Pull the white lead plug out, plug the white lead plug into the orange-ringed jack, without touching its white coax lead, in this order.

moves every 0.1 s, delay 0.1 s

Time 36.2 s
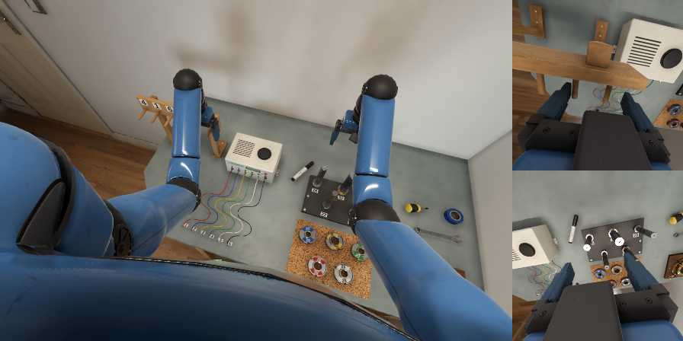C562 R576668362500600500595500468094e564633287 L453679383500600500595500468094e453644307

hold
L498498494503500499500
L495496486506500498500
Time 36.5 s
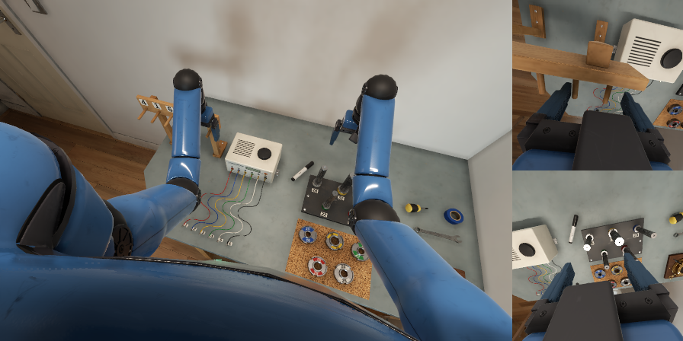C562 R576668362500600500595500468094e564633286 L453679383500600501595500468094e452644307

R500499499 L498495475509500497500
L505496465512500496460
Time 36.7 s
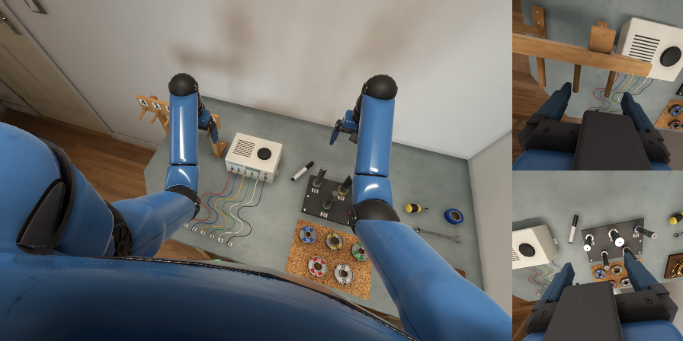C562 R576668362500600500595500468094e564633286 L452678379502600506595500468094e452647302

L520501461512500496460
L537505463512500496460
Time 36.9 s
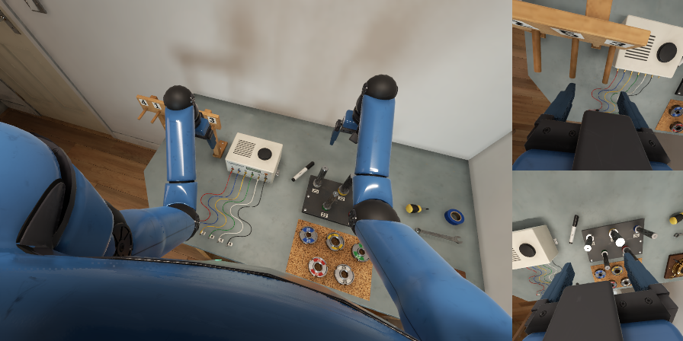C562 R577668361500600500595500468094e565633285 L454678371505599516595500468073e452651291

L545510471512500496460
L545514478511500496464
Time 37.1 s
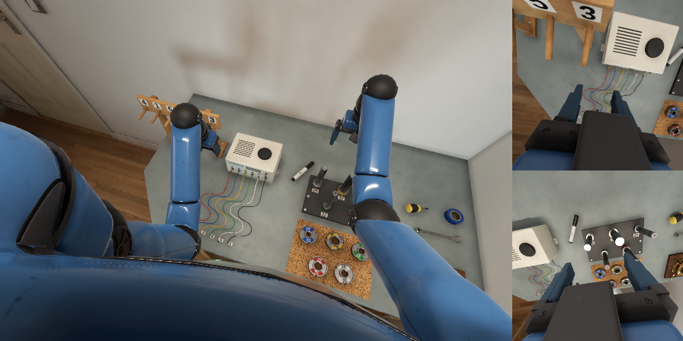C561 R577668362500600500595500468094e565633287 L462680365508596525595500468054e453655280

L543517484510500496500
L542520488509500496500
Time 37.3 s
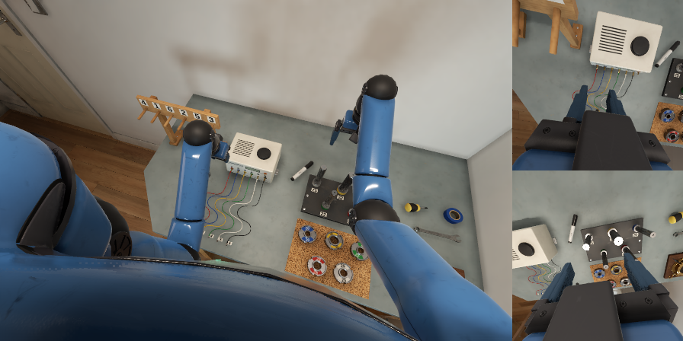C561 R576668362500600500595500468094e564633287 L472683360511594533595500468030e453657270

L542522489508500497500
L542524489507501497500
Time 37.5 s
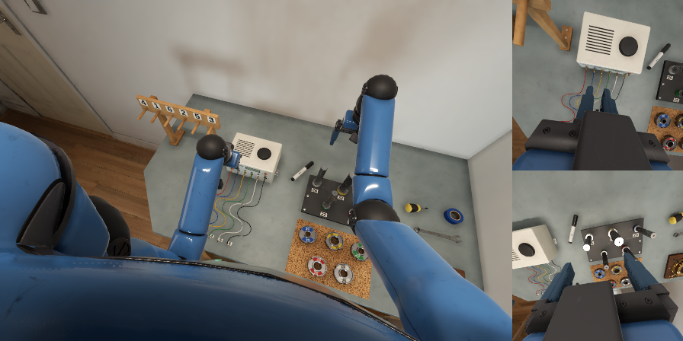C562 R576668362500600500595500468094e564633286 L481688357513591539595500468018e453657262

L538525491506501498500
L532526494504500499500
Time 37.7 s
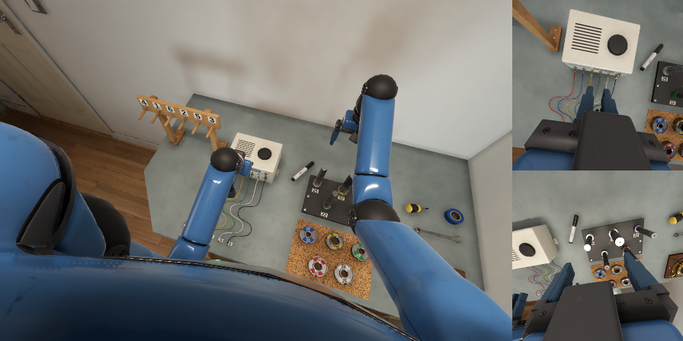C562 R577668362500600500595500468094e565633286 L491693354515589543595500468018e452657258

L522523497502500499500
L511518500
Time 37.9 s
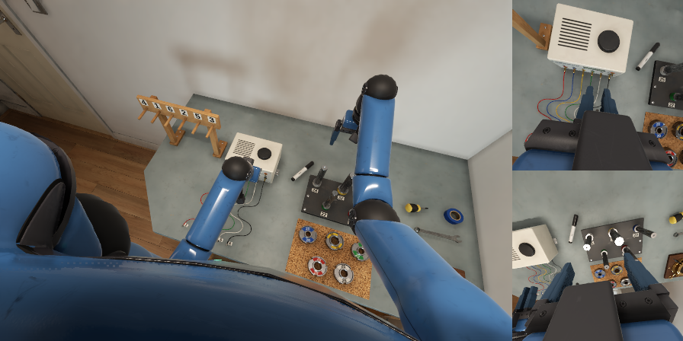C561 R576668362500600500595500468094e564633287 L497698354515588546595501468018e451657257

L504512501
L501506501
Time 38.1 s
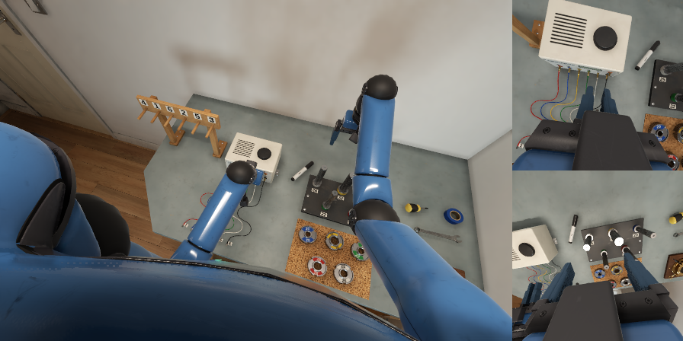C562 R576668362500600500595500468094e564633287 L498702353515588546595501468018e450657257

hold
hold
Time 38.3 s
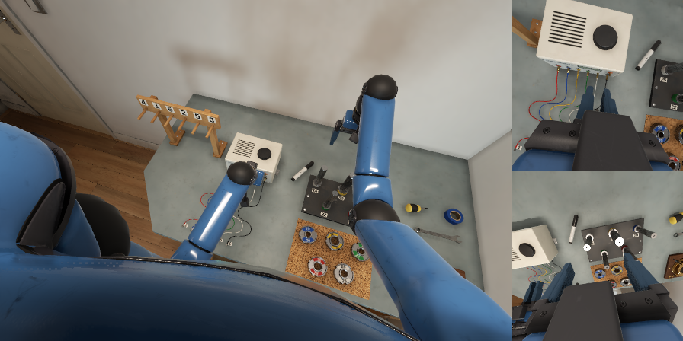C562 R576668362500600500595500468094e564633286 L499703353515588546595500468018e451657257

hold
hold
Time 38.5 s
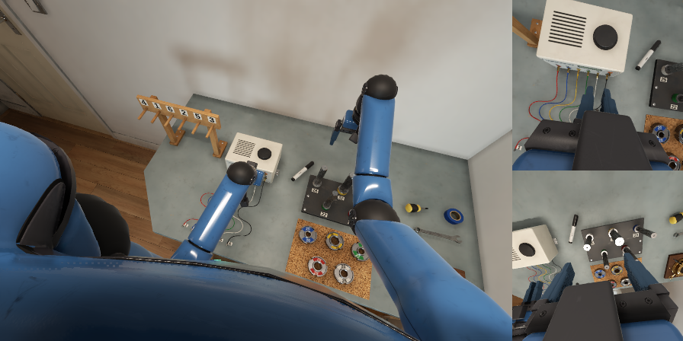C562 R576668362500600500595500468094e564633287 L499703354515588546595500468018e451657257

hold
L500500500
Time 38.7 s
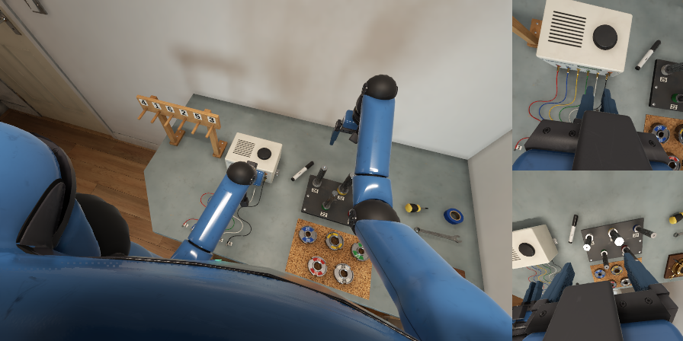C561 R576668362500600500595500468094e564633287 L498703354515588546595500468018e451657257

hold
hold
hold
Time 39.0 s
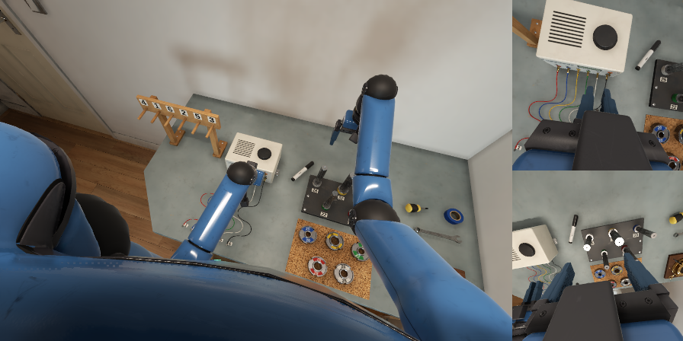C562 R576668362500600500595500468094e564633286 L499703353515588546595500468018e451657257

L501506501
L502514504
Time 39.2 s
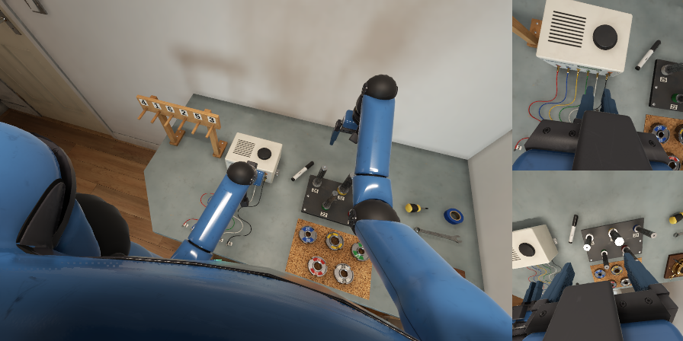C562 R576668362500600500595500468094e564633287 L499703354515588546595500468018e451657257

L502522507
L502527508
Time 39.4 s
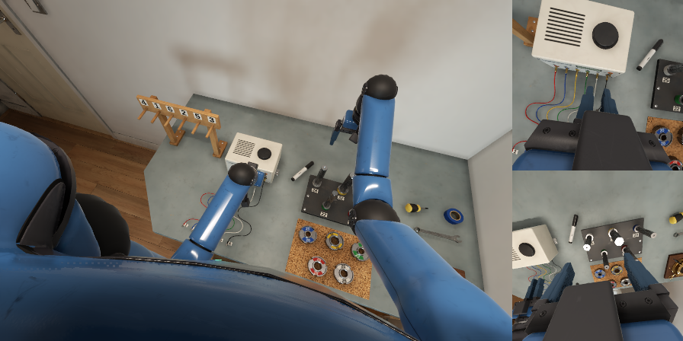C561 R576668362500600500595500468094e564633287 L499707355515587546595500468018e451657258

L503529508
L503529509
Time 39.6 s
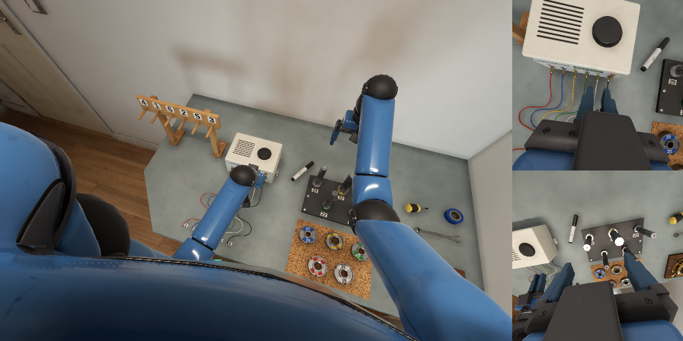C562 R576668362500600500595500468094e564633286 L500714357515588546595500468018e452657259

L503529509
L503528509
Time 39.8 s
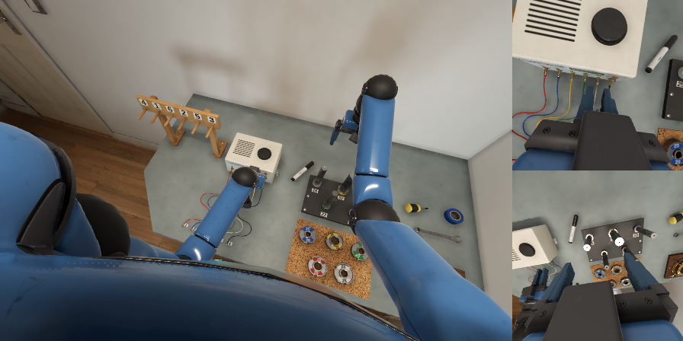C562 R576668362500600500595500468094e564633286 L500720359515588546595500468018e453657262

L503524508
L502518507
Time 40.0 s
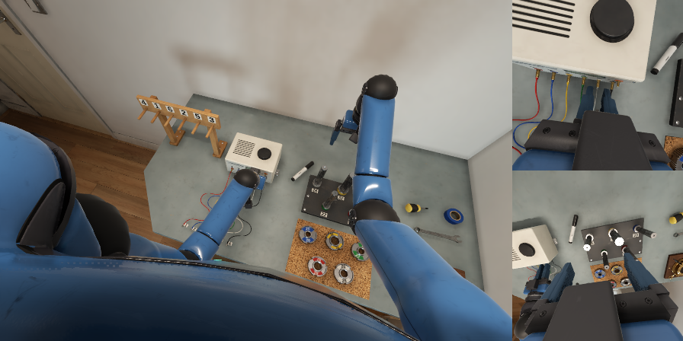C562 R576668362500600500595500468094e564633287 L501727361515588546595500468018e455657265

L501511505
L501505503
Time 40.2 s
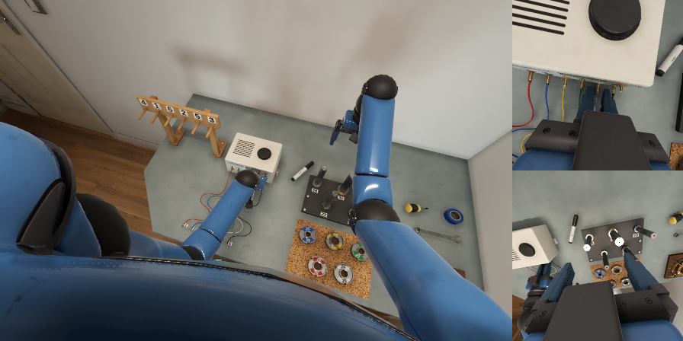C562 R576668362500600500595500468094e564633286 L502730362515588546595500468018e456657267

L500502501
L500502500
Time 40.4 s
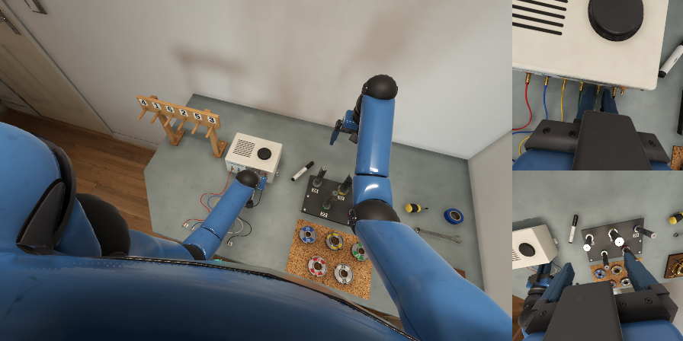C562 R576668362500600500595500468094e564633286 L502731363515588546595500468018e457657268

hold
hold
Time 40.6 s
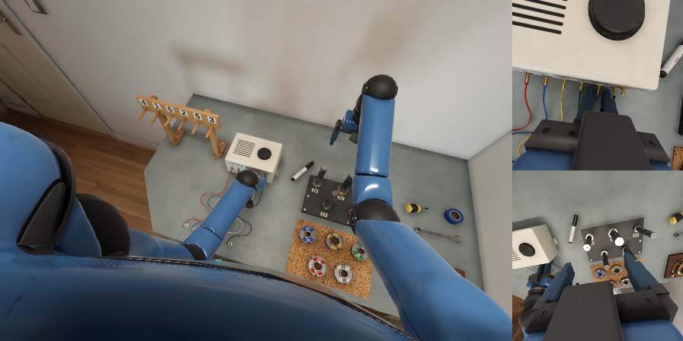C562 R576668362500600500595500468094e564633287 L502732363515588546595500468018e457657268

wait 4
L500499500500500500482
hold
L500500500
hold
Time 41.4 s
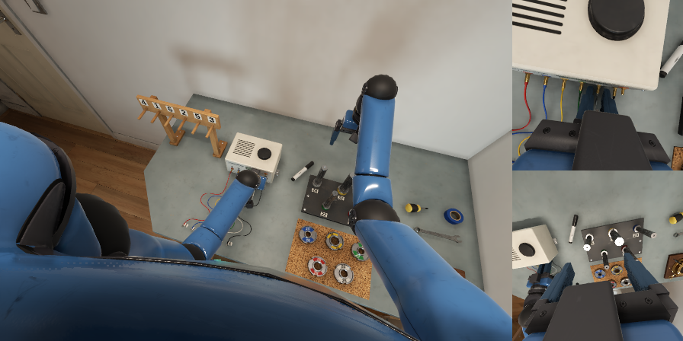C562 R576668362500600500595500468094e564633287 L502731363515588546595500468018e457657268

hold
hold
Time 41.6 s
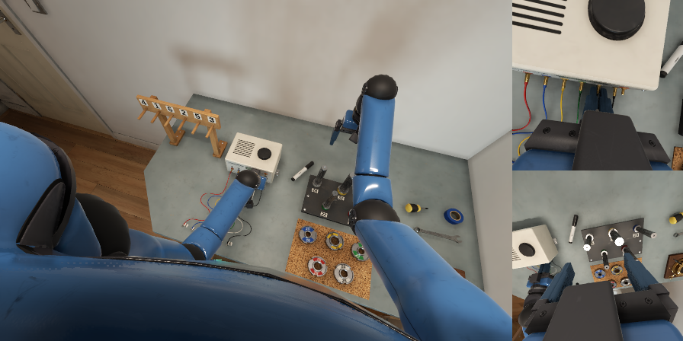C562 R576668362500600500595500468094e564633287 L502732363515588546595500468005e457657268

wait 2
L499499497
L498499494
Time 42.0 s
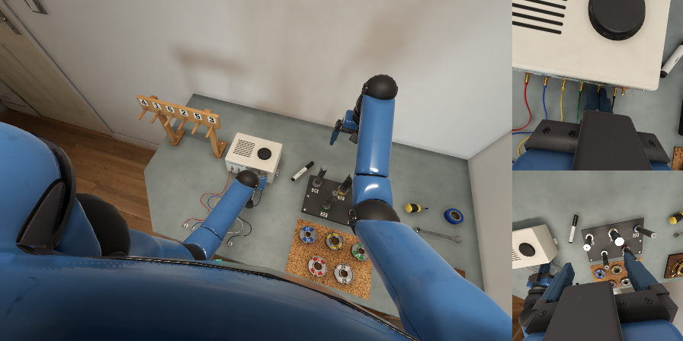C562 R576668362500600500595500468094e564633287 L502732363515588546595500468005e457657268

L497499492
L497499490
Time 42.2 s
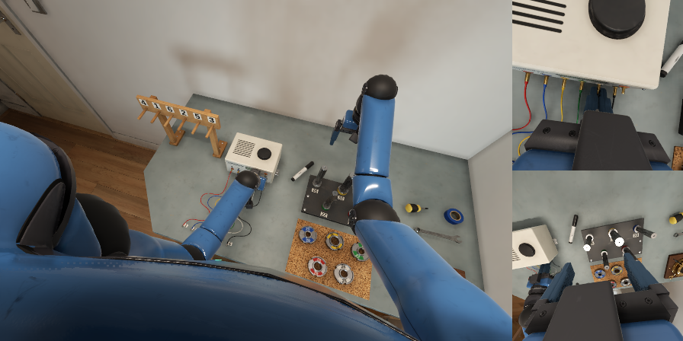C562 R576668362500600500595500468094e564633286 L502731362515587546595500468005e456657267

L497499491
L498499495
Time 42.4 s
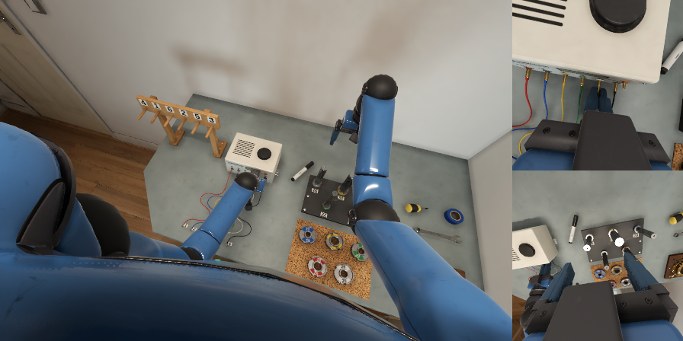C562 R576668362500600500595500468094e564633286 L501731360515588546595500468005e455657265

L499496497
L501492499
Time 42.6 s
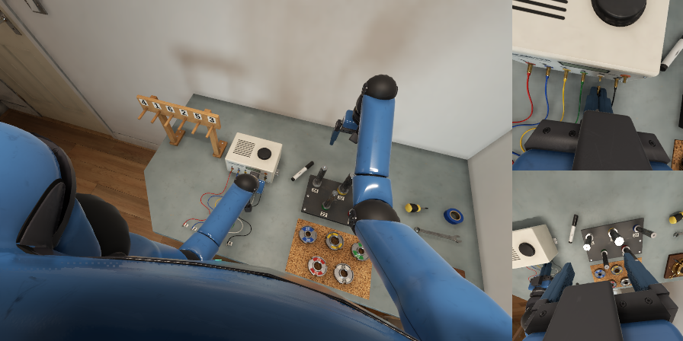C561 R576668362500600500595500468094e564633287 L501731359515587546595500468005e455657265

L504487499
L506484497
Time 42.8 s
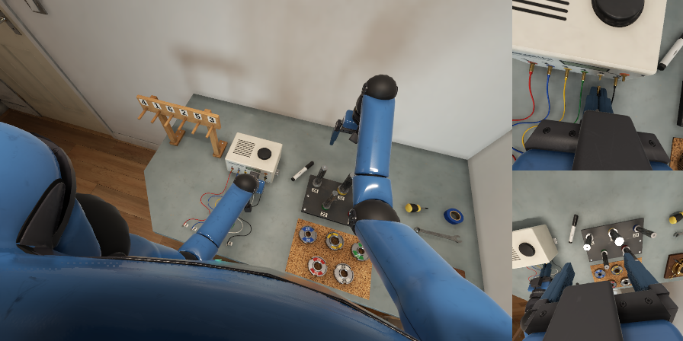C562 R576668362500600500595500468094e564633287 L501729359515587546595500468005e455657264

L510484496
L513487496
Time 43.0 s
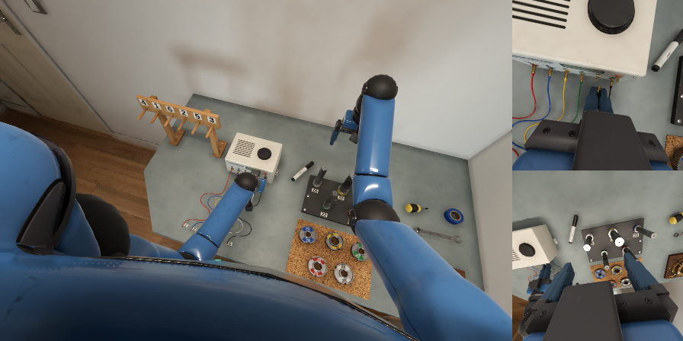C562 R576668362500600500595500468094e564633286 L502726358515588546595500468005e454657263

L513492498
L511495501
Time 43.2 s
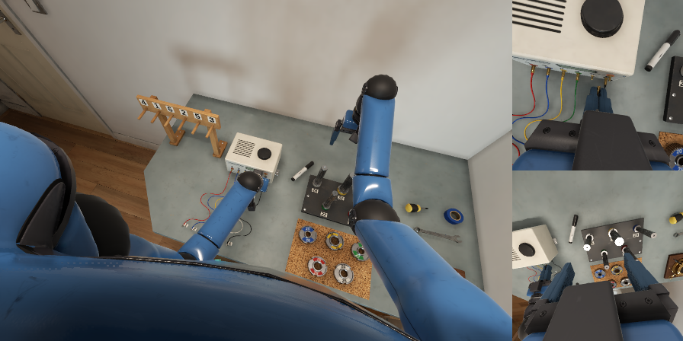C561 R576668362500600500595500468094e564633287 L505723357515588546595500468005e455657263

L507498502
L503499502
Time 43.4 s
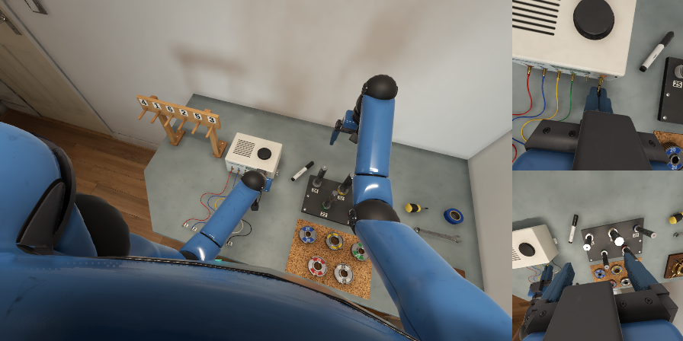C561 R576668362500600500595500468094e564633287 L507722357515588546595500468005e455657264

L501500502
hold
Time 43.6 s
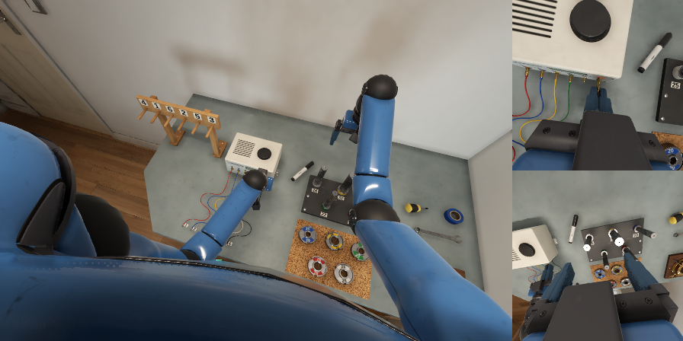C562 R576668362500600500595500468094e564633286 L508722358515588546595500468005e456657265

hold
hold
